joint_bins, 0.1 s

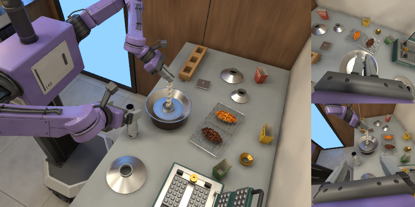R joints 147 40 35 94 21 -70 118, 523 -112 371, 2 79 -61, 100 1 4, 94. L joints 126 51 62 121 38 83 61, 567 192 272, 73 10 -68, 14 -99 0, 11. Torso joints 700. Base. Camera 815 -514 956, -27 60 -75, 91 41 0

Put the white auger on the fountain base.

128 128 128 128 128 128 128 255 128 128 128 128 128 128 128 0 128 128 128 128
